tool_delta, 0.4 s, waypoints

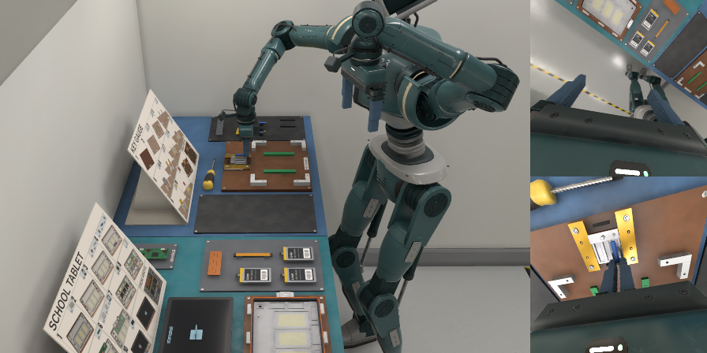R -69 1065 1858, 0 100 0, -1 0 100, 7. L 202 588 1192, 0 100 0, -34 0 94, 110. Base. Camera 1109, 0 53 85, 100 0 0

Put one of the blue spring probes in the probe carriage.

R499501507500499502493 B500500500
